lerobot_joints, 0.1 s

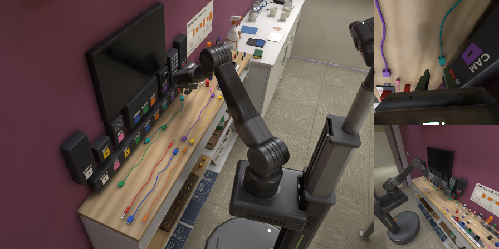R joints 42 61 62 -16 33 45, 533 -562 64, 20 -39 -90, 96 28 9, 35. Torso joints 523. Base. Camera 163 834 1113, 19 -72 -67, -97 -25 0
{"j1.pos": 42.3, "j2.pos": 61.4, "j3.pos": 62.3, "j4.pos": -16.5, "j5.pos": 33.0, "j6.pos": 44.8, "grip.pos": 32, "t1.pos": 522.6, "forward.pos": 0.0, "left.pos": 0.0, "turn_left.pos": 0.0}

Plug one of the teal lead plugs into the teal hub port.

{"j1.pos": 43.5, "j2.pos": 61.4, "j3.pos": 60.8, "j4.pos": -7.2, "j5.pos": 32.1, "j6.pos": 28.1, "grip.pos": 32, "t1.pos": 522.6, "forward.pos": -0.2, "left.pos": 0.1, "turn_left.pos": 0.0}
